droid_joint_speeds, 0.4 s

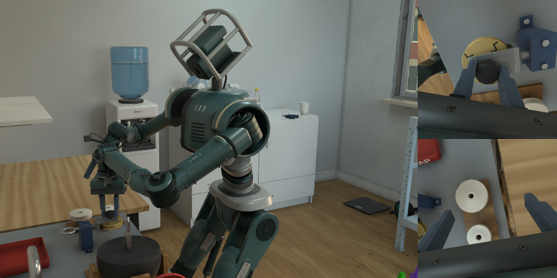R joints 36 55 -45 132 -141 89 57, 440 -228 163, 54 1 -84, 2 -100 0, 104. L joints 62 8 -74 91 -119 102 141, 416 -24 105, 0 3 -100, 91 -41 -1, 32. Torso joints 392. Base. Camera 707 1333 679, -43 -88 -23, -90 44 1

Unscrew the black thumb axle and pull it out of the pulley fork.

[0.00, 0.00, 0.00, 0.00, 0.00, 0.00, 0.00, 0.05, 0.21, 0.08, -0.25, 0.07, 0.21, -0.24, -1.93, 0.58, 0.000, 0.000, 0.000, 0.000]
